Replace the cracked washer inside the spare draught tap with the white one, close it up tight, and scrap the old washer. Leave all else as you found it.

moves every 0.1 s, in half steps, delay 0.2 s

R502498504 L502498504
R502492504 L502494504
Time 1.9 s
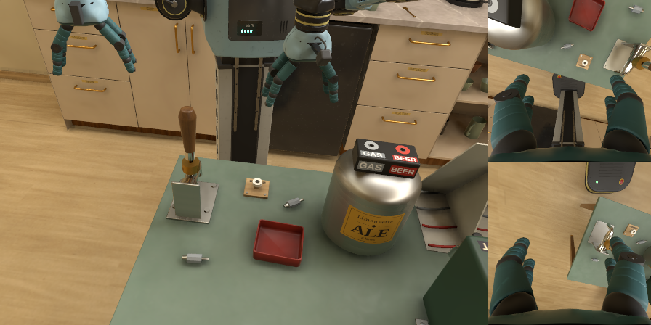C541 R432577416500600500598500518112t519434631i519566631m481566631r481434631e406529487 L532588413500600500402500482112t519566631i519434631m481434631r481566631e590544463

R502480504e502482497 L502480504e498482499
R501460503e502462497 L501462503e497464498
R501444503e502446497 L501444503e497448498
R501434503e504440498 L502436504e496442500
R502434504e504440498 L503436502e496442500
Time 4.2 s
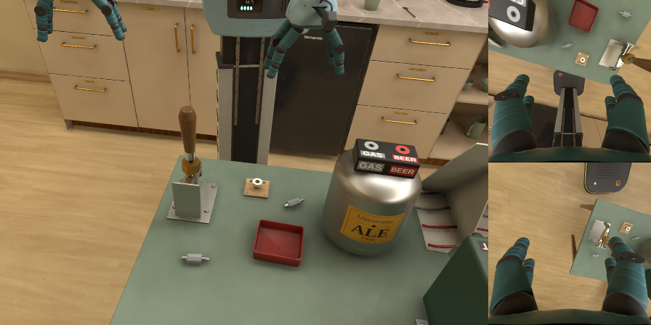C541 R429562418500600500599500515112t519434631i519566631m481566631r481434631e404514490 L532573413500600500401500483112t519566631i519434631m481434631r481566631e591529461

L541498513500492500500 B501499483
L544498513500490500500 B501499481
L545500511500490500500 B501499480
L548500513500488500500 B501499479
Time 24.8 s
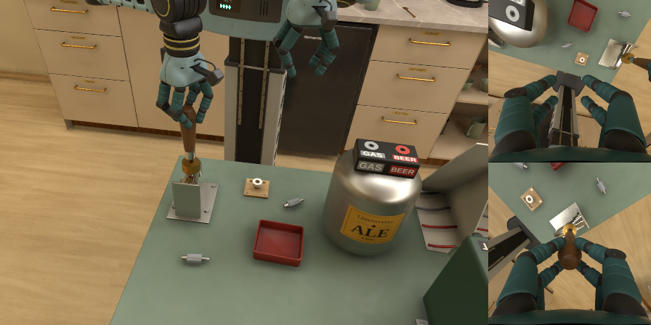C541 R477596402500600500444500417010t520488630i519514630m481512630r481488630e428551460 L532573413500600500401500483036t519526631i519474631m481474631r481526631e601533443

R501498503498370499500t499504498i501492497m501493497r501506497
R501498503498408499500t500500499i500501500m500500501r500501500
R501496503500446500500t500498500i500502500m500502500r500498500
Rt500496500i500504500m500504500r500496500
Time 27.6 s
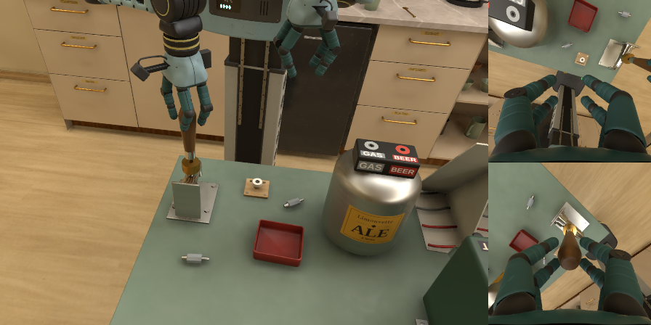C541 R477596401500600500453500588029t519477631i519522631m481523631r481478631e428551460 L532573413500600500401500483036t519526631i519474631m481474631r481526631e601533443

R498498503500650500500
R498498503500652500500
R498500503500652500500
R498500503501650498500
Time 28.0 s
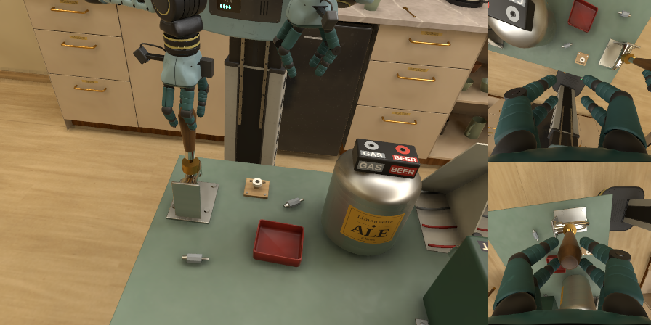C541 R477596401500600500534500594029t519477631i519522631m481523631r481478631e428550460 L532573413500600500401500483036t519526631i519474631m481474631r481526631e601533443

R499500502501650498500
R499498502501650498500
R499498502500644500500t500504501i500494500m500496501r500506500
R498498503500610500500
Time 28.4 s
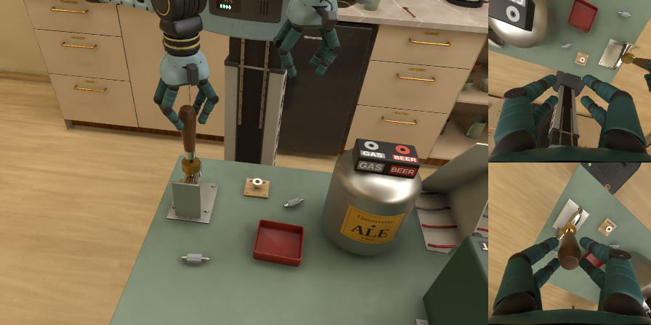C541 R477596401500600500593500538029t519477631i519522631m481523631r481478631e428550460 L532573413500600500401500483036t519526631i519474631m481474631r481526631e601533443

R498500503500572500500t500505500i500494499m500496500r500506499
Rt500506500i500494500m500495500r500506500
R498500503500516500500t500506500i500495500m500494500r500506500
Rt500506500i500501500r500501500
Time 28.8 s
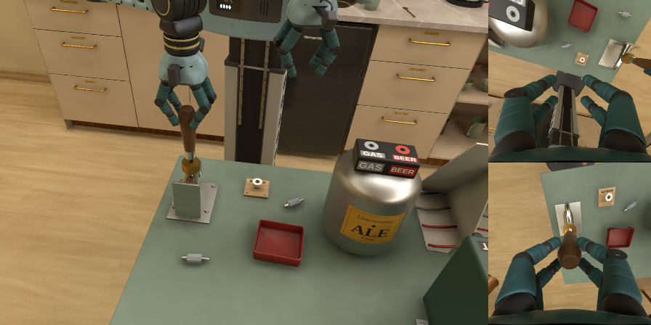C541 R477596401500600500596500473020t519481632i519517631m481519631r481483631e428550460 L532573413500600500401500483036t519526631i519474631m481474631r481526631e601533443

Rt500501500i500501500m500495500r500499500
Rt500504498i500493498m500495498r500506498
Rt499508496i500485495m500489495r500513495
R500498504500474500500t499512495i500480492m500484493r500519492
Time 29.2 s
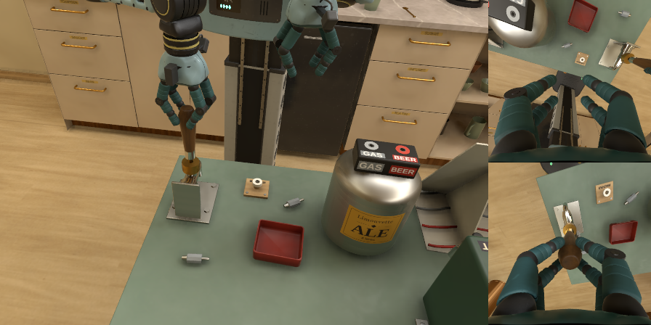C541 R477596401500600500594500466015t519486632i519517632m481515632r481485632e428550460 L532573413500600500401500483036t519526631i519474631m481474631r481526631e601533443

R498498503500430500500
R498498503500390500500
R498498503500364500500i500483493r500516493
R500498504500354500500
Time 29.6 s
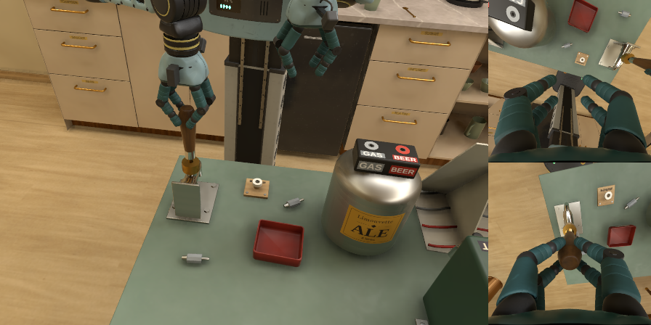C541 R477596401500600500598500479010t519487631i519514631m481513631r481488631e428550460 L532573413500600500401500483036t519526631i519474631m481474631r481526631e601533443

R500498504500352500500
R498498503498350499500
R498498503498350499500
R498498503498350499500
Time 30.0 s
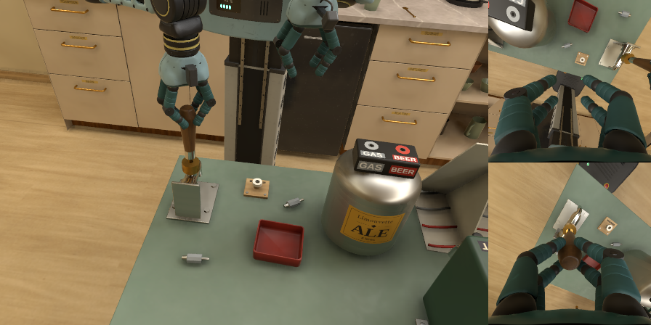C541 R477596401500600500585500553010t519487631i519514631m481513631r481488631e428550460 L532573413500600500401500483036t519526631i519474631m481474631r481526631e601533444

R498498503499350502500
R498498503499350502500
R498498503500350500500
R498498503498348499500
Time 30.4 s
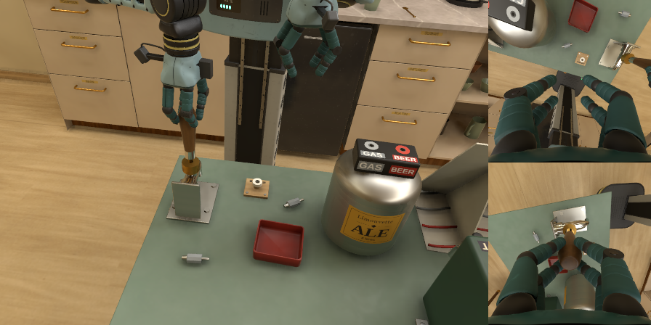C541 R477596401500600500518500598010t519487631i519514631m481513631r481488631e428551460 L532573413500600500401500483036t519526631i519474631m481474631r481526631e601533444

R498498503498348499500
R498498503498350499500
R498498503500350500500
R498498503500350500500
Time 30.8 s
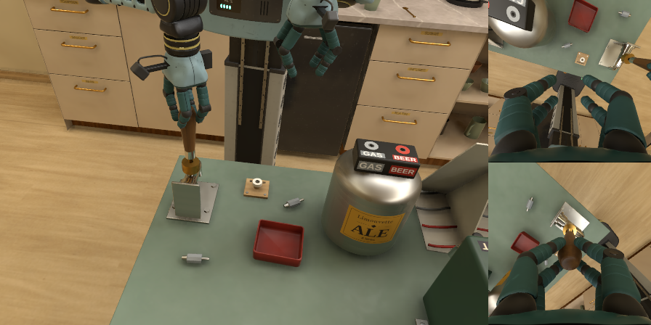C541 R477596401500600500439500579010t519487631i519514631m481513631r481488631e428551460 L532573413500600500401500483036t519526631i519474631m481474631r481526631e601533443

R499498502500350500500
R499498502498350499500
R499498502498348499500
R499498502498348499500
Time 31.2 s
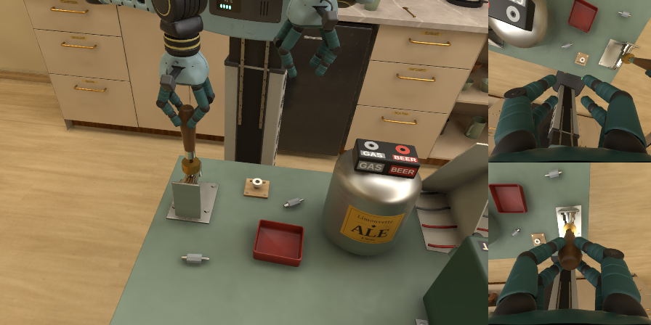C541 R477596401500600500400500508010t519487631i519514631m481513631r481488631e429551460 L532573413500600500401500483036t519526631i519474631m481474631r481526631e601533443

R499498502500350500500
R499500502500350500500
R499500502500350500500
R499500502500350500500
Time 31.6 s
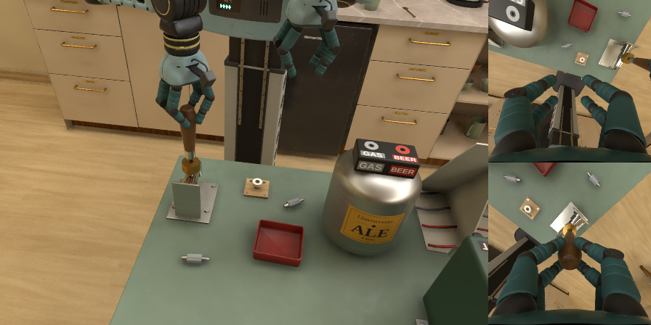C541 R477596402500600500428500431010t519487631i519514631m481513631r481488631e428551460 L532573413500600500401500483036t519526631i519474631m481474631r481526631e601533443

R499500502500350500500
R499498502500370500500t500505498i500491497m500493497r500508497
R499498502500408500500t499500500i500501500m500501500r500499500
R499498502500446500500t500498500i500502500m500502500r500498500
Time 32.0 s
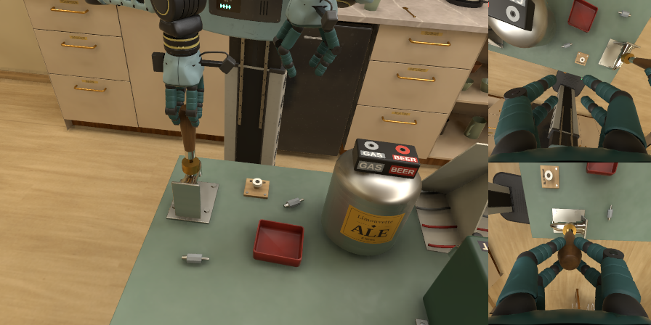C541 R477596401500600500502500400010t519487631i519514631m481513631r481488631e428551460 L532573413500600500401500483036t519526631i519474631m481474631r481526631e601533443

Rt500496500i500504500m500504500r500496500
Rt500492500i500508500m500508500r500492500
Rt499491500i500508500m500509500r500491500
R500498504t499494500i500505499m500506500
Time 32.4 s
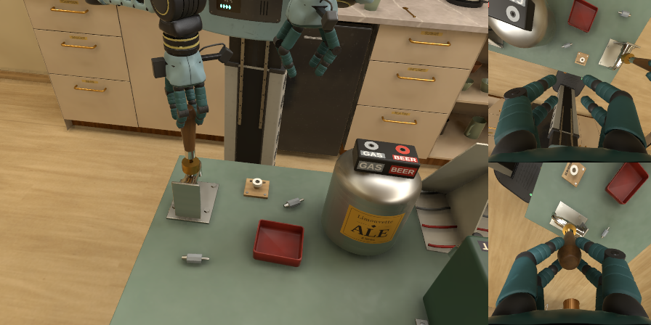C541 R477596401500600500542500409016t519484631i519517632m481515631r481485631e428551460 L532573413500600500401500483036t519526631i519474631m481474631r481526631e601533443

Rt500498500i500501500m500502500r500497500
R498498503500508500500t500501500
R498498503500546500500r500501500
R498498503500592500500
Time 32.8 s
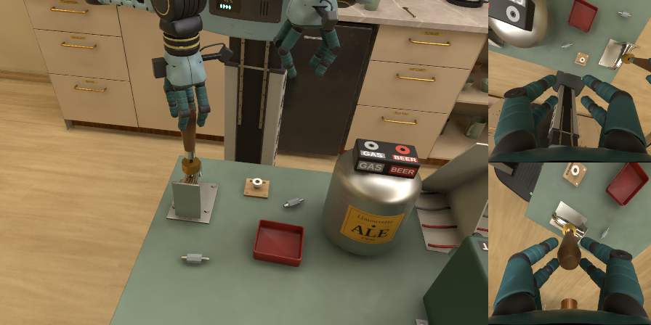C541 R477596401500600500543500410030t518476631i519523631m481523631r481476631e429551460 L532573413500600500401500483036t519526631i519474631m481474631r481526631e601533443

R498498503500626500500
R498500503500642500500
R499500502500648500500
R501500503500650500500
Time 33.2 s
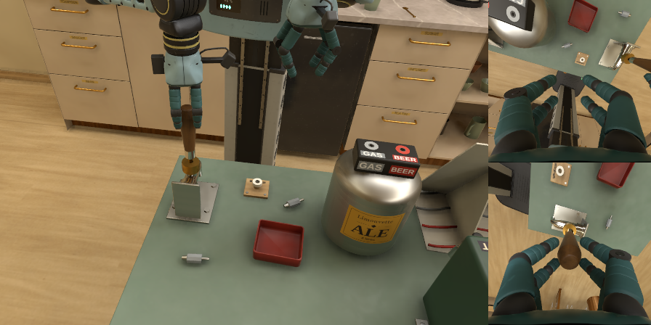C541 R477595401500600500506500400029t519478631i519523632m481523631r481477631e429551460 L532573413500600500401500483036t519526631i519474631m481474631r481526631e601533443

R501498503500650500500
R500498504500650500500
R498498503500650500500
R498498503500650500500
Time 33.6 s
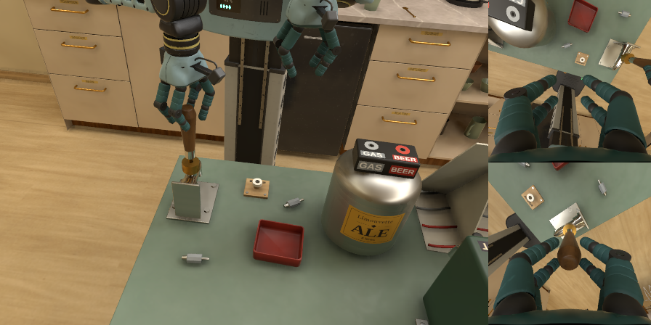C541 R477596401500600500430500428029t519478631i519523632m481523631r481477631e429551460 L532573413500600500401500483036t519526631i519474631m481474631r481526631e601533443

R498498503500650500500
R498498503500650500500
R498500503500650500500
R498500503500650500500
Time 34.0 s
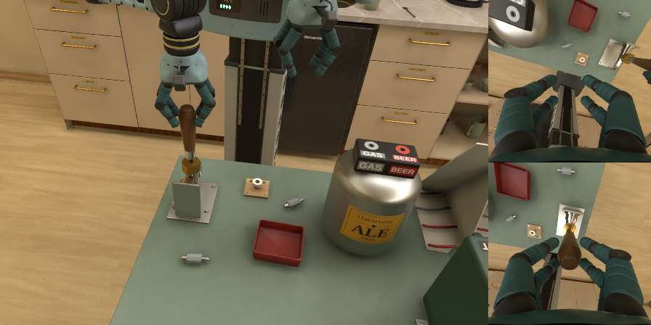C541 R477596401500600500400500503029t519478631i519523632m481523631r481477631e429551460 L532573413500600500401500483036t519526631i519474631m481474631r481526631e601533443

R501498503500650500500
R501498503500650500500
R501498503500650500500
R498500503500650500500
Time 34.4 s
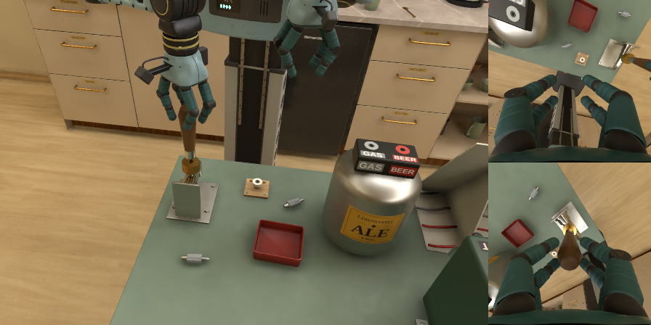C541 R477596401501600500436500576029t519478631i519523632m481523631r481477631e428550460 L532573413500600500401500483036t519526631i519474631m481474631r481526631e601533443

R498500503500650500500
R498498503502650501500
R498498503502650501500
R498498503500652500500
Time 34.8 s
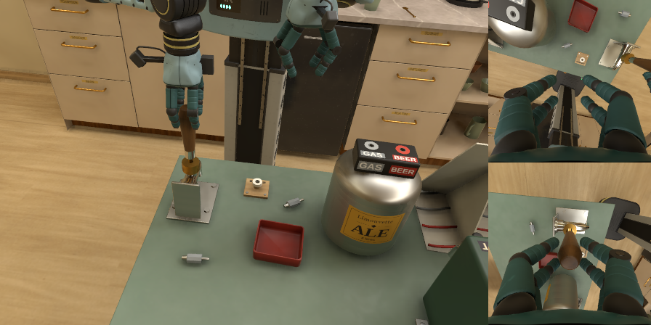C541 R477596401501600500513500599029t519478631i519523632m481523631r481477631e428550460 L532573413500600500401500483036t519526631i519474631m481474631r481526631e601533443

R498500503500652500500e504506498
R498500503500650500500
R498500503501650498500
R501498503501644498500t500505500i500494500m500495500r500506500
